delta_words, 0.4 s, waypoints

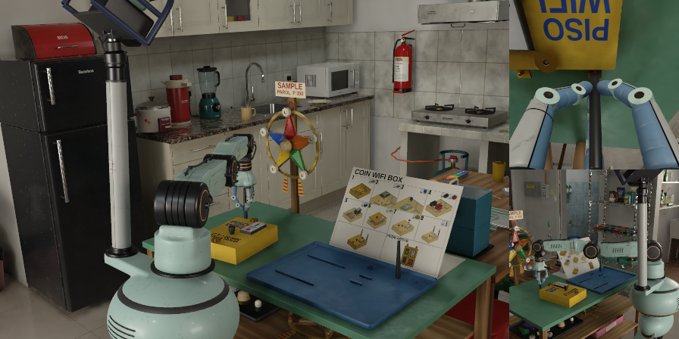R -68 699 2063, -1 100 -1, -40 0 92, 7, tips 0 -11 146, 11 6 146, -10 5 147. Base. Camera 804, -1 26 97, 100 5 0

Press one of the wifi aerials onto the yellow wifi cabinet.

R down 11 tipaway 0 close 4t500516491i479489486m520487486 B500500500
